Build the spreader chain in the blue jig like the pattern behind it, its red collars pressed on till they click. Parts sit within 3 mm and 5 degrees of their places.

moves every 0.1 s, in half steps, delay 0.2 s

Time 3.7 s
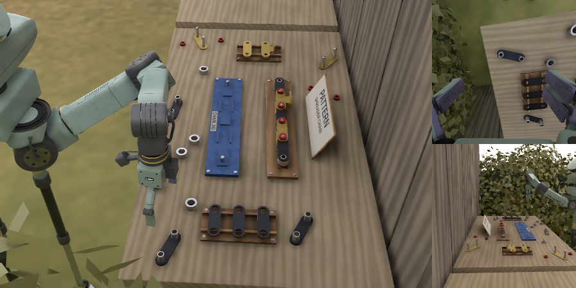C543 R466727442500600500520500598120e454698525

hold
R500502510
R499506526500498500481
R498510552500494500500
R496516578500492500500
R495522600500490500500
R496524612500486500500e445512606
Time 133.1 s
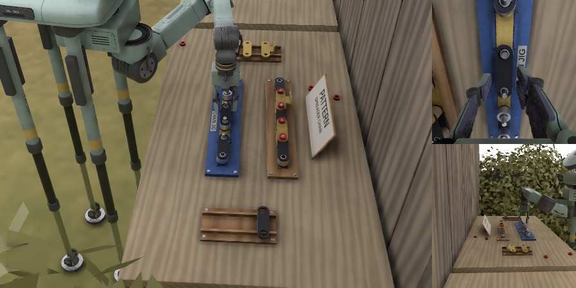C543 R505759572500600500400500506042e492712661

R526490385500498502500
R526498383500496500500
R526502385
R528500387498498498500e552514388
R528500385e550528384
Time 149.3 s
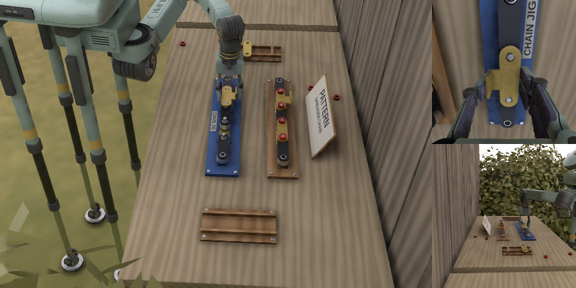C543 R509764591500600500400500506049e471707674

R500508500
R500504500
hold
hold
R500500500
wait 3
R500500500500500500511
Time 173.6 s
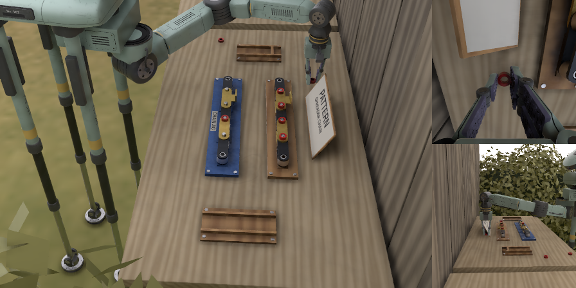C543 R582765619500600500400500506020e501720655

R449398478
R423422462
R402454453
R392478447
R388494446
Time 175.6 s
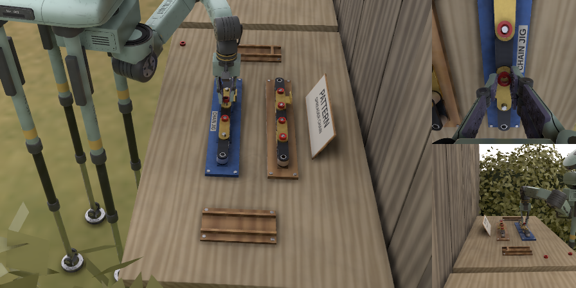C543 R506759582500600500400500506020e480705668

R500502500
R500506500
R500508498
R500510500
R500510500
R500510500
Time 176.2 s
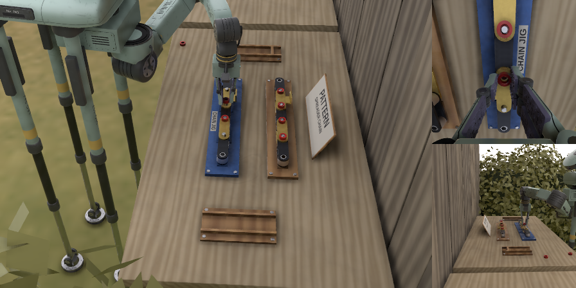C543 R506760582500600500400500506020e480706668

R500510500
R500510500
R500510500
R500510500
R500514500
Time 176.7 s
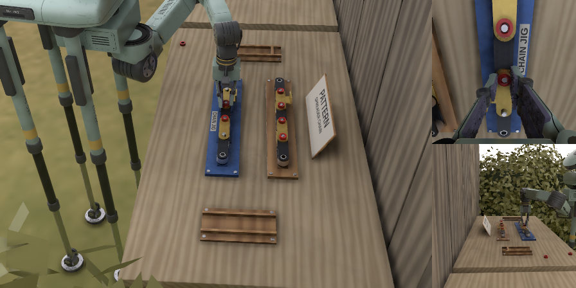C543 R506763582500600500400500506020e480707668

R500518500
R500522500
R500526500
hold
R502522498
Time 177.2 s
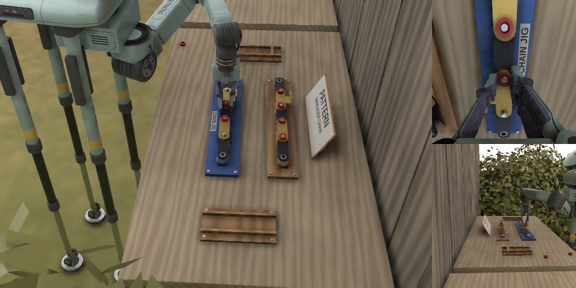C543 R506764582500600500400500506021e480707668

hold
hold
R500512498
R500502498500500500510
R500500498
hold
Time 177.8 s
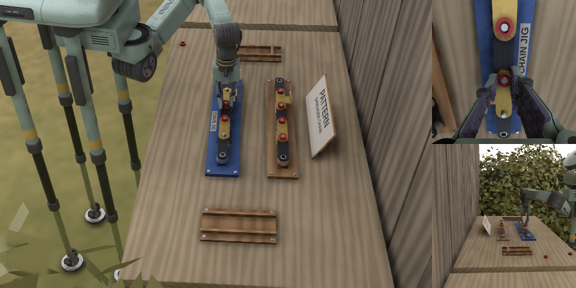C543 R506764582500600500400500506020e481707668

R500500500
R500498500
R500486500
R500468502
R500446506
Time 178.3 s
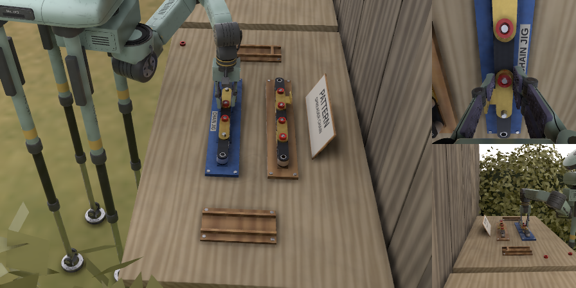C543 R506763582500600500400500506030e481707668

R499432518500500500507
R494450554
R489476592
R486492615e396534561
R486498619e380518550
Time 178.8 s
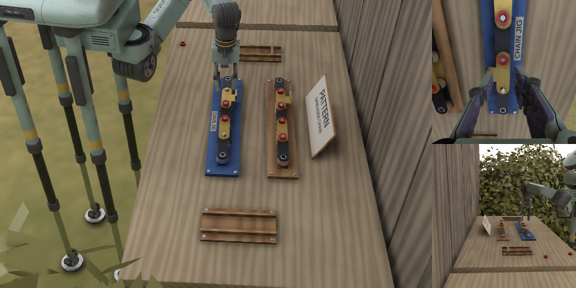C543 R505750590501600500400501506037e474705671

R486500615e371500534
R486504613e377502522
R486508615e380502512
R485516609e390498502
R489536588e414500497
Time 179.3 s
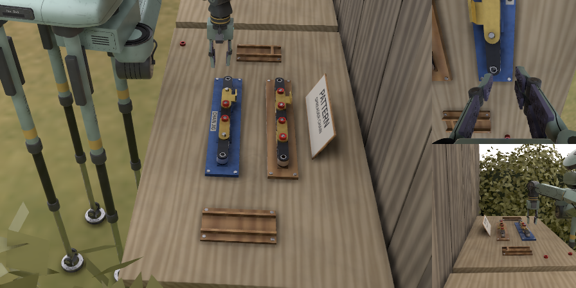C543 R502749619500600499400501506037e442710684

R492552566e442516500
R495550536
R498538514
R500520502
hold
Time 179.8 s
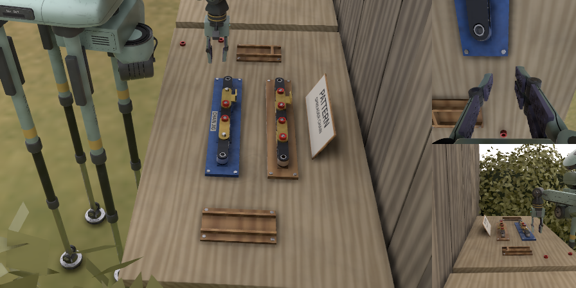C543 R499760640500600499400500506037e422714684

hold
hold
B498502500
B494507500
B487514500
B479520500
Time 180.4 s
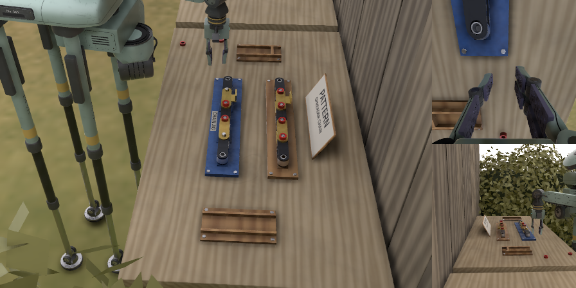C543 R499762640500600500400500506037e421715685

B473527500
B469532500
B466535500
B463537500
B462539500
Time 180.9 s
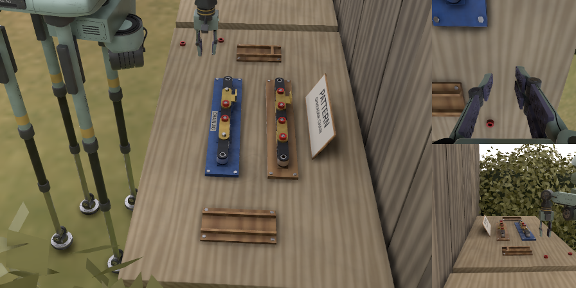C543 R488762657500600500400500506037e412715699

B462539500
B465536500
B468533500
B473528500
B478522500
